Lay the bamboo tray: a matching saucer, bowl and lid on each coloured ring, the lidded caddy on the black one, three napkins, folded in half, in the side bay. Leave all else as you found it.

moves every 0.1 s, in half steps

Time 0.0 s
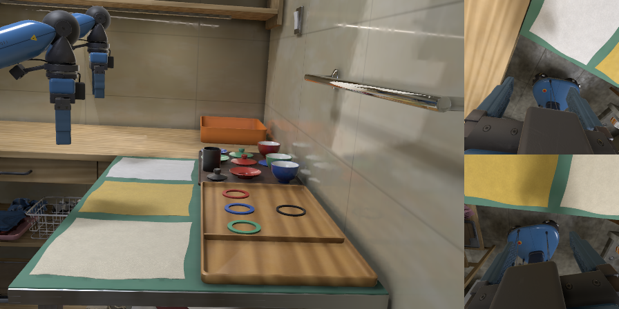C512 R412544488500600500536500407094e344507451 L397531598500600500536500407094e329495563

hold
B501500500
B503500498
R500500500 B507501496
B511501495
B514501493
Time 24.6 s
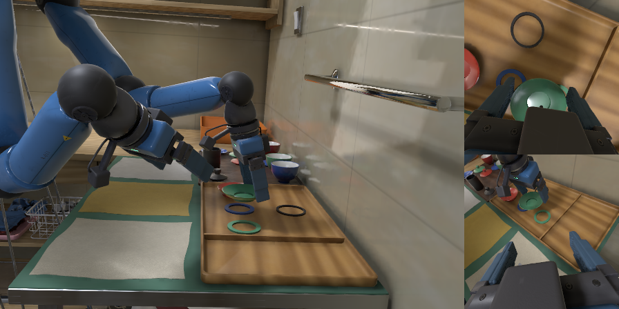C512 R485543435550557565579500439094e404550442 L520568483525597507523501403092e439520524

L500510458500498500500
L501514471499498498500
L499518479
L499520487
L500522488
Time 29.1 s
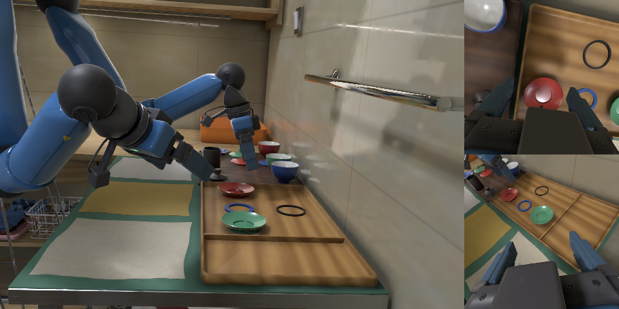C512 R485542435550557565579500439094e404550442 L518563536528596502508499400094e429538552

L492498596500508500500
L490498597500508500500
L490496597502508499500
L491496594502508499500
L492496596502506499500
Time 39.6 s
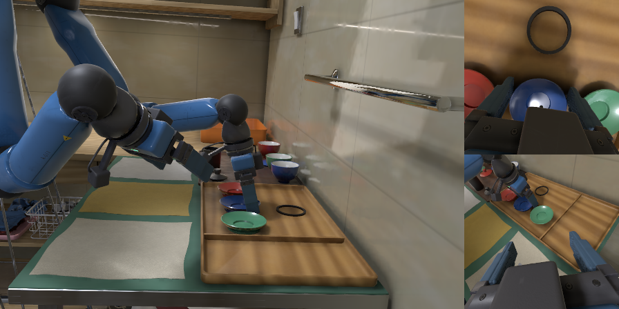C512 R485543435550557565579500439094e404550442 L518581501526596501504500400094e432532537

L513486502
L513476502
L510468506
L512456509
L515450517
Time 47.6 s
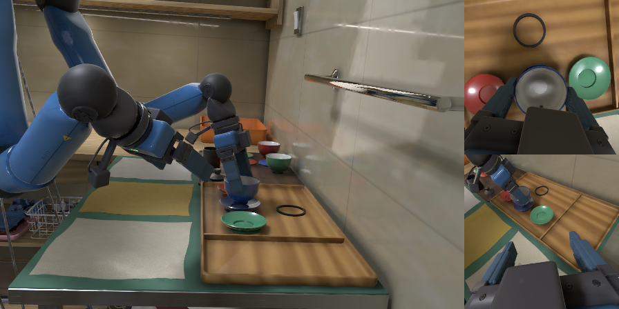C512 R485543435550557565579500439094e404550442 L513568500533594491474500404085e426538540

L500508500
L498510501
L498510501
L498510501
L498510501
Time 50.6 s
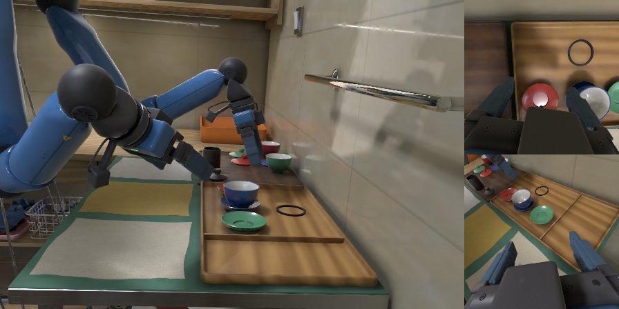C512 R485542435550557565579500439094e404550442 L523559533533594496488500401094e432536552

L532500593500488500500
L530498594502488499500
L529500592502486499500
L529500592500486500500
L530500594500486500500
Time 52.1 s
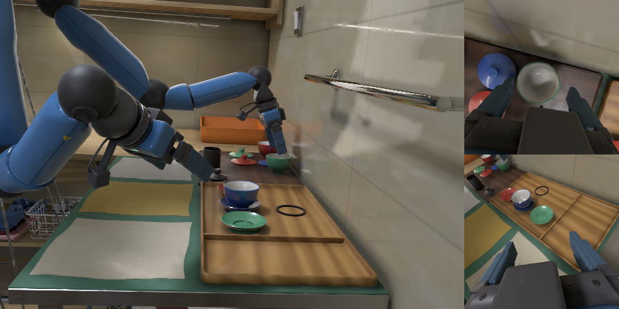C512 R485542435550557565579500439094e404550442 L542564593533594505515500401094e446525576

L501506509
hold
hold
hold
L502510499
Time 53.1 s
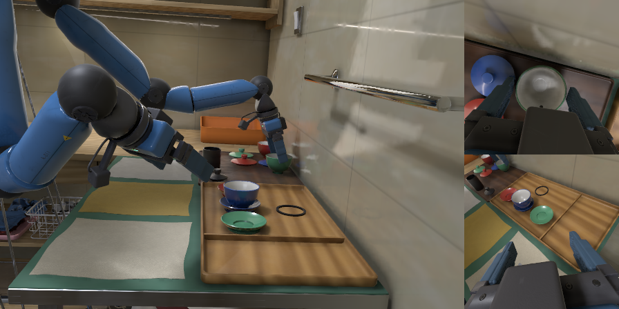C512 R485543435550557565579500439094e404550442 L544572594533594505515500401094e446524576

L502510499
hold
hold
L498498501499500498496
hold
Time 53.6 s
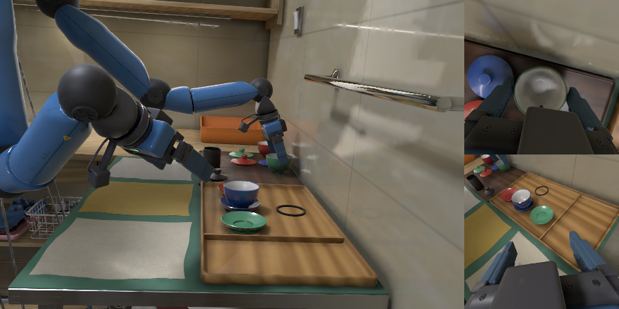C512 R485543435550557565579500439094e404550442 L544573594534594505515500401094e446524576

L500500500
hold
hold
L500500500500500500496
hold
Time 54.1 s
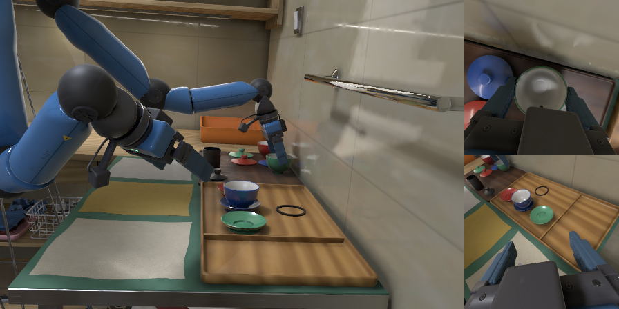C512 R485543435550557565579500439094e404550442 L544573594534594505515500401086e446524576

L500498500500500500496
hold
L500498500500500500496
hold
hold
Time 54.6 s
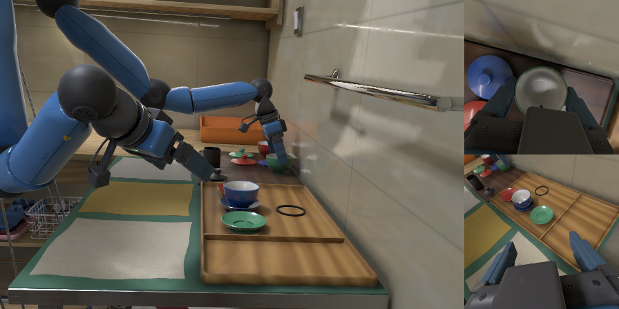C512 R485543435550557565579500439094e404550442 L544573594534594505515500401085e446524576

hold
hold
hold
hold
L497484499
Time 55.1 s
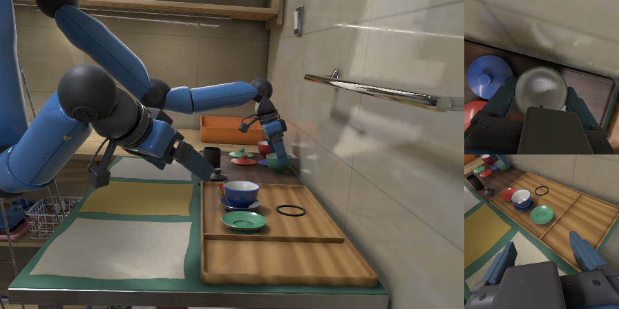C512 R485543435550557565579500439094e404550442 L544573594534594505515499401085e446524576

L495472499
L492462498
L491456493
L493456481500502500500
L496464465500504500500
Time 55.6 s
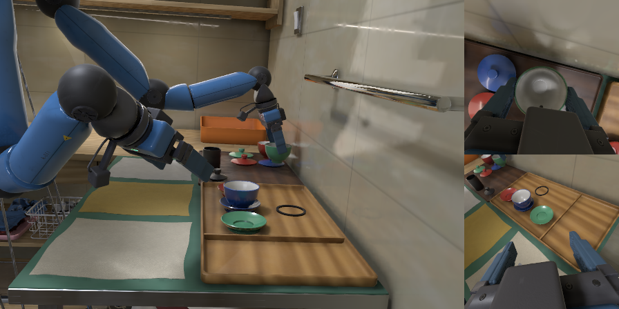C512 R485542435550557565579500439094e404550442 L542563592534594504514499401085e446525575

L497480444501508502500
L498492427501512502500
L499498417500512500500
L501500411500512500500
L500498409500514500500
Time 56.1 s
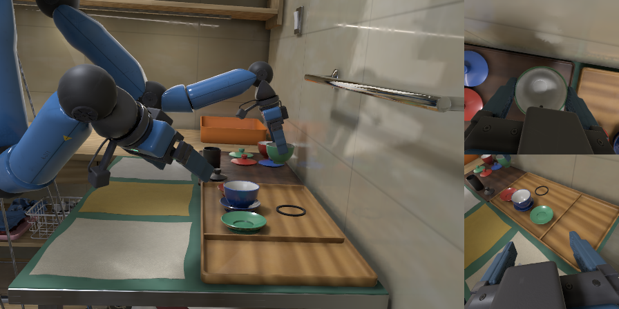C512 R485543435550557565579500439094e404550442 L542560572534594502504500400085e445526567

L500498409499514498500
L500500409499512498500
L500498409500512500500
L501498411500514500500
L499498412500514500500
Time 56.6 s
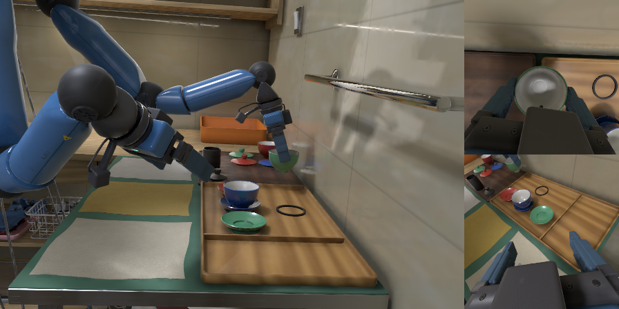C512 R485543435550557565579500439094e404550442 L542560546534594497491500400085e445526556

L499498412500514500500
L500498409500512500500
L500500409500512500500
L498498410500514500500
L496498411498514501500
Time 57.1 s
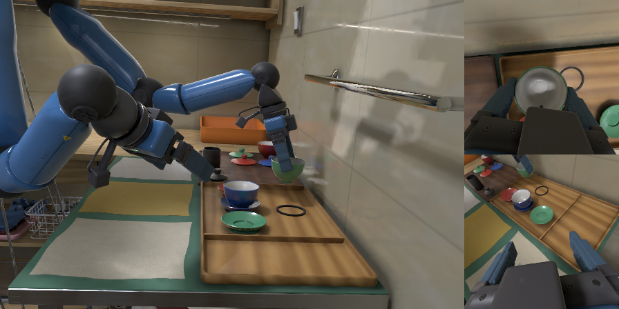C512 R485543435550557565579500439094e404550442 L542561521533594494479501402085e447522546

L492498412498514501500
L484498414499512498500
L479496417499512498500
L473496423500510500500
L469498428500508500500
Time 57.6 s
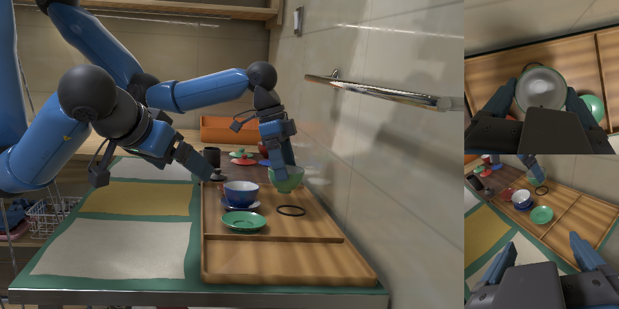C512 R485543435550557565579500439094e404550442 L537560498533594490468501405085e446519535

L464500431500508500500
L460498433500510500500
L457496435500510500500
L458498437500508500500
L462500444500506500500
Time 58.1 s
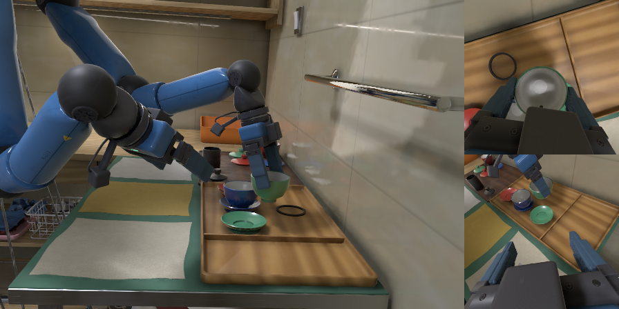C512 R485543435550557565579500439094e404550442 L526560479532594487460501408085e440521527

L466504455498506501500
L470508469498506501500
L475512482
L480516491
L484518496
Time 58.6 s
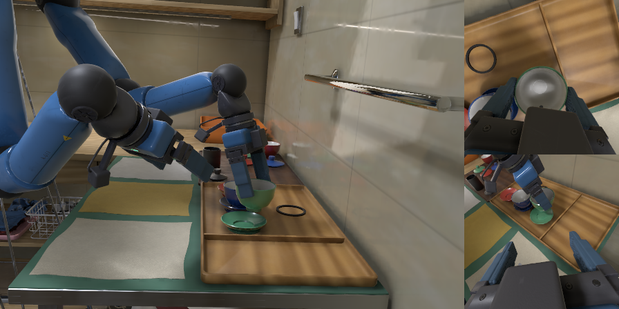C512 R485543435550557565579500439094e404550442 L518563472531594486457500410085e436523525

L483518499
L483518499
L486518499
L489516502
L494508501
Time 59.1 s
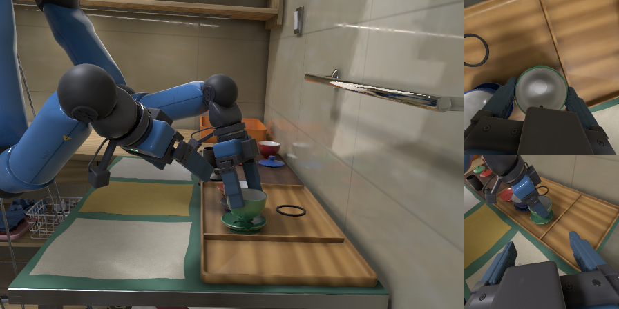C512 R485543435550557565579500439094e404550442 L514568471531594485457500410085e432527526

hold
hold
L498504501
L498508501
L500510500
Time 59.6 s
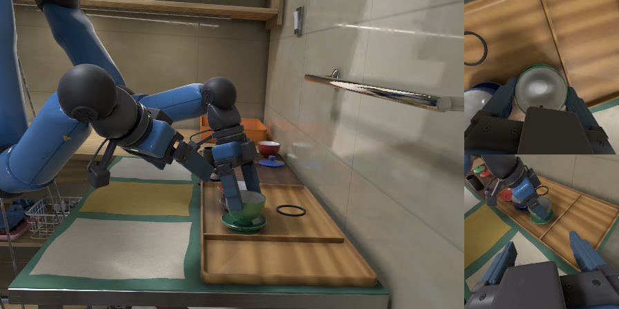C512 R485543435550557565579500439094e404550442 L514569471531594485457500410085e432527526

L500510500
L500508500
L500506500
L498504501
hold
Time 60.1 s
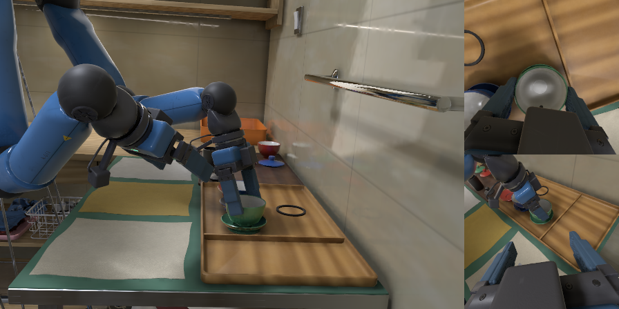C512 R485543435550557565579500439094e404550442 L514572471531594485457500410085e432528526

hold
L500500500
L500500500500500500510
hold
hold
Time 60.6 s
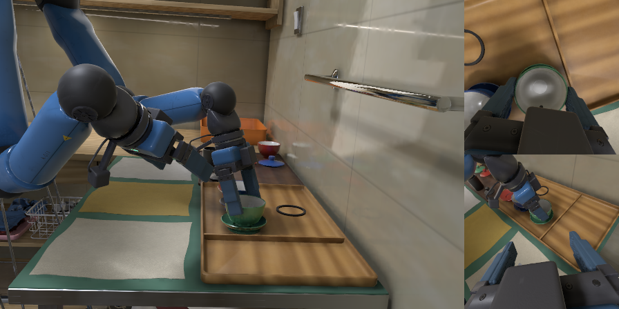C512 R485543435550557565579500439094e404550442 L514572471531594485457500410092e432528526

hold
hold
hold
L497488502
L493476504
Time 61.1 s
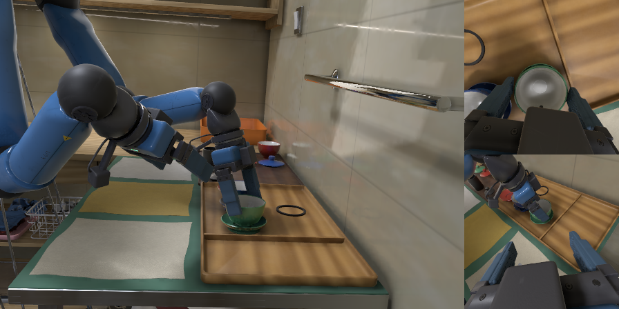C512 R485543435550557565579500439094e404550442 L514571471531594485457500410094e432528527

L492468507
L497460511
L507454519
L513452530
L514466550502494499500
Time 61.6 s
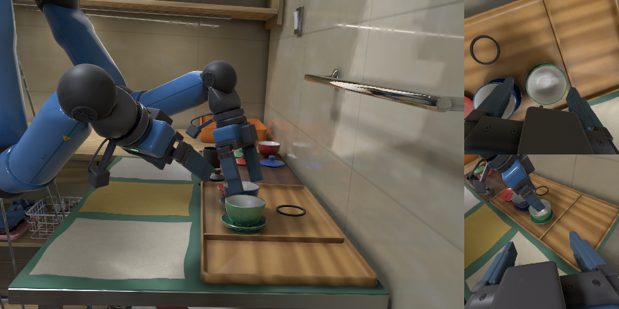C512 R485543435550557565579500439094e404550442 L514560476531594485457500410094e433528528

L512482572502490499500
L510492587500488500500
L511494596500486500500
L512498598500486500500
L512498598500486500500
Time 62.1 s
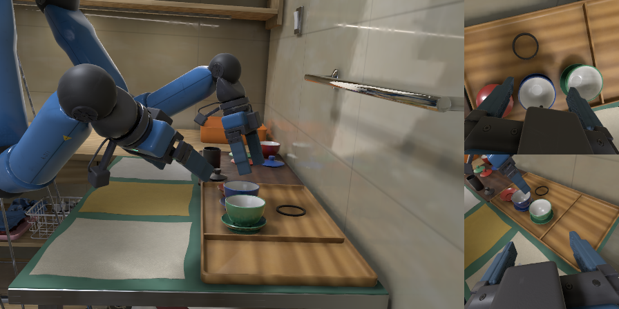C512 R485542435550557565579500439094e404550442 L518557500533594489468500405094e432533538

L513496597501486497500
L512496598501486497500
L512496598500486500500
L512498598500486500500
L512496598502486499500
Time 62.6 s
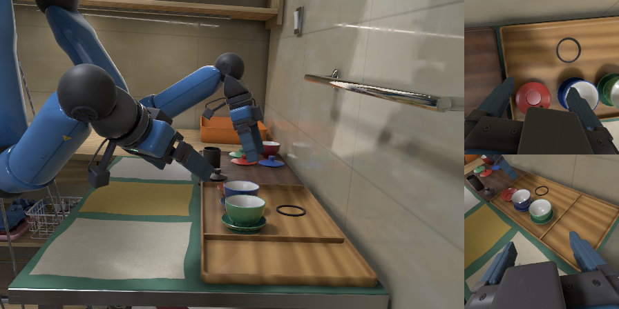C512 R485542435550557565579500439094e404550442 L521556527536593493481500402094e431537550

L512496598502486499500
L512496598499486498500
L512498598499486498500
L512498598502486499500
L512498598502486499500
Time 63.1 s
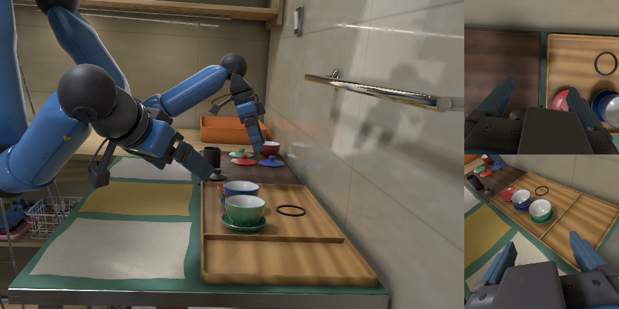C512 R485542435550557565579500439094e404550442 L525555555537593498494500400094e432537560

L512498598501486497500
L512500598501486497500
L513502597502486499500
L513502597500486500500
L512502598500486500500
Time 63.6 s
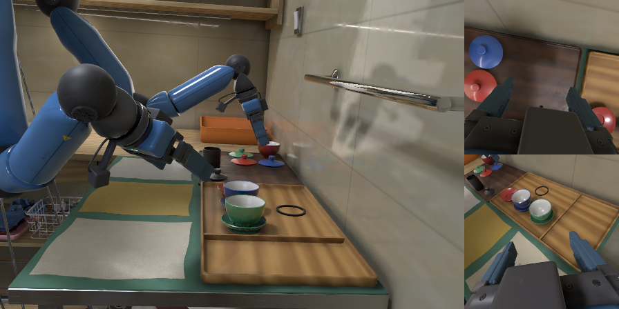C512 R485542435550557565579500439094e404550442 L529556582538592503507500400094e434535571

L512504598501486497500
L512504598501486497500
L512502598502486499500
L513504597502486499500
L513504597501486497500
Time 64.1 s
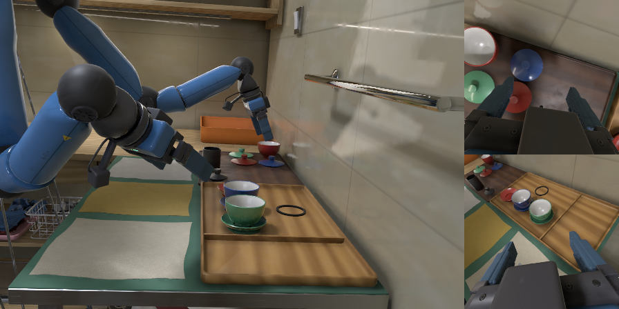C512 R485542435550557565579500439094e404550442 L532557609538592508521500402094e438530582

L513504597501486497500
L512504595502486499500
L509504585502486499500
L509504574501488497500
L510508559501492497500
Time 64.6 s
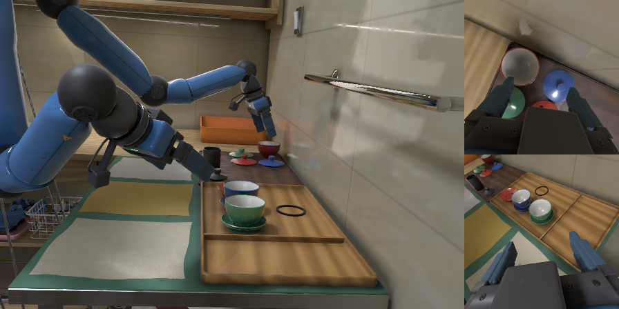C512 R485542435550557565579500439094e404550442 L536559634538591513533500406094e443522593

L510512548502494499500
L510516541
L510518536500500500500
L508516525
L505512516
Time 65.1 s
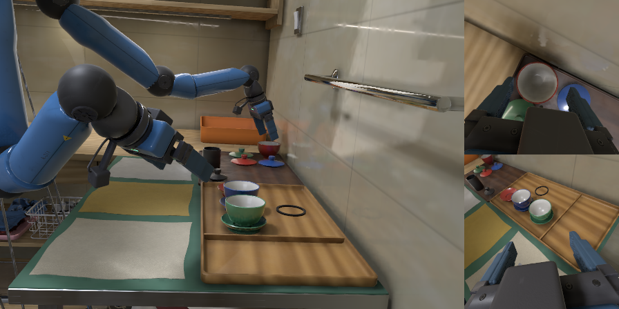C512 R485543435550557565579500439094e404550442 L539563645538591514535500406094e446515598

L503506510
hold
hold
hold
L500510500
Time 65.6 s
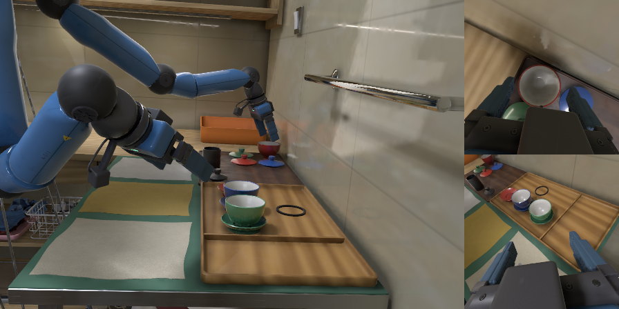C512 R485543435550557565579500439094e404550442 L539564646538591515535500406094e446514599

L503522501
L504530502
L505530504
L505526504
L502520503
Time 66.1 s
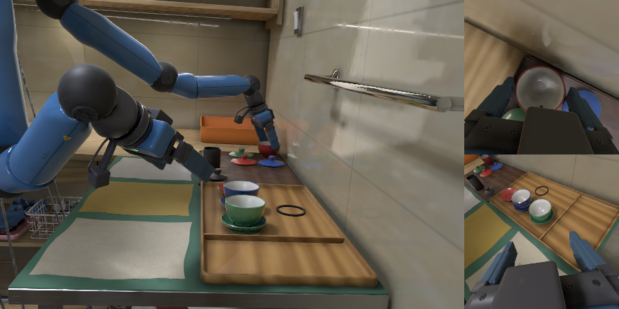C512 R485543435550557565579500439094e404550442 L540572647538591515535500406094e448512600

hold
L500502500
L500500500500500500496
hold
L500498500
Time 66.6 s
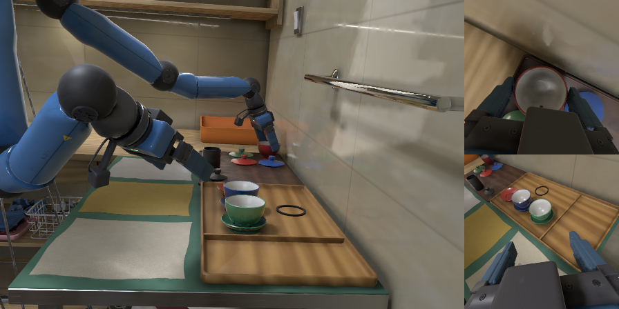C512 R485542435550557565579500439094e404550442 L540573647538591515535500406090e448511600

L500498500500500500496
hold
L500500500500500500496
hold
L500500500500500500496
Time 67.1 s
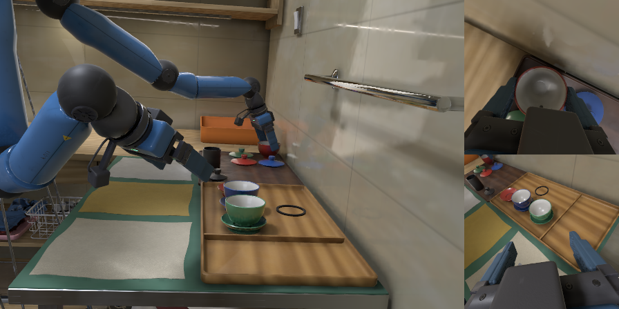C512 R485542435550557565579500439094e404550442 L540573647538591515535500406084e448511600

hold
hold
hold
hold
hold
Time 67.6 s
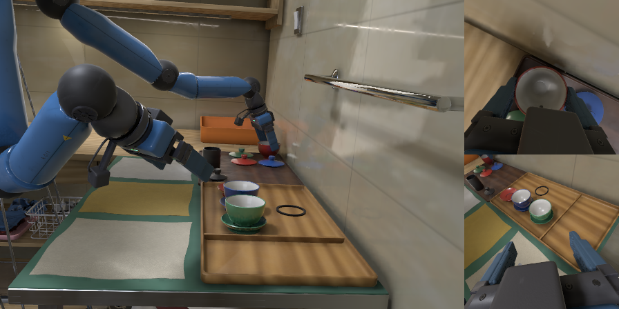C512 R485542435550557565579500439094e404550442 L540573647538591514535500406084e448511600

hold
hold
L500502500
hold
hold
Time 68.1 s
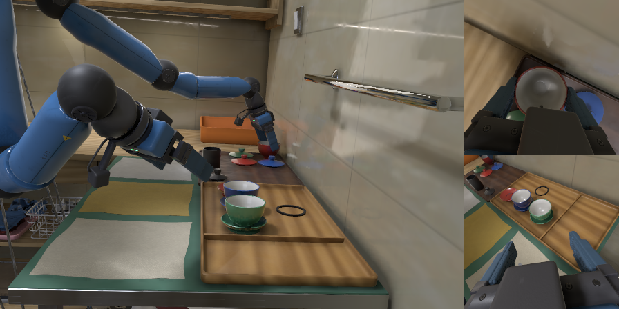C512 R485542435550557565579500439094e404550442 L540573647538591514535500406084e448511600

L499490498
L496478498
L495462499
L491456496
L491454489
